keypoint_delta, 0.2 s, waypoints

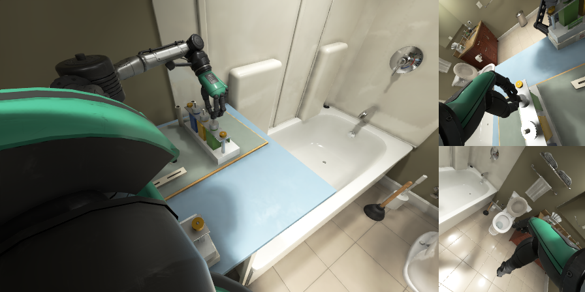R 584 42 -139, 0 100 0, 76 0 65, 96, tips 15 -12 123, 21 106 124, 4 106 125, -13 107 122, -28 104 102. L -31 353 550, -1 100 0, -69 0 72, 15, tips 15 -32 124, 24 -62 126, 7 -62 125, -10 -42 56, -22 -42 51. Base. Head 50 42. Camera 554, -2 69 73, 100 3 0

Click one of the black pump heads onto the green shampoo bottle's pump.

R500500501 L499503500510501490490501511t501484495i499509498m500508497r500500500l501501500 B500500500 E499499
